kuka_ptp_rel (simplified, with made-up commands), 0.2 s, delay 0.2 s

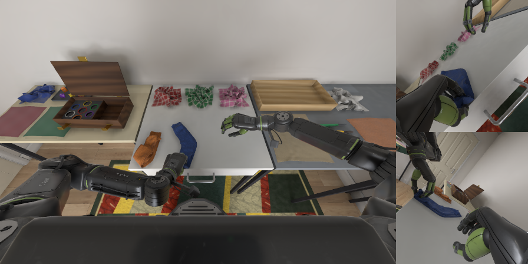R joints 52 60 -75 98 140 -36 -84, 445 -139 851, 12 48 -87, 22 85 49, 24, tips 15 27 124, 21 66 125, 4 67 125, -13 67 122, -27 68 110. L joints 44 39 -100 138 -10 -90 87, 303 67 793, 18 -4 -98, -96 23 -18, 11, tips 16 -38 122, 21 -63 124, 4 -64 124, -13 -62 122, -28 -64 109. Torso joints 400. Base. Head 0 55. Camera 94 -1 1362, 57 0 -82, 0 -100 0

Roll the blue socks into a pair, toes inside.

R: GRIP(24.0)
L: PTP_REL {A1 0.78, A2 -0.36, A3 1.74, A4 -0.51, A5 4.64, A6 -0.17, A7 -0.74}
L: GRIP(19.9)
L: SET_thumb({thumb_x 0.1, thumb_y 5.8, thumb_z 1.9})
L: SET_index({index_x -0.1, index_y -1.4, index_z 0.9})
L: SET_middle({middle_x 0.0, middle_y -0.2, middle_z 1.3})
L: SET_ring({ring_x 0.0, ring_y -3.0, ring_z 0.0})
L: SET_little({little_x -0.2, little_y -2.5, little_z 0.0})
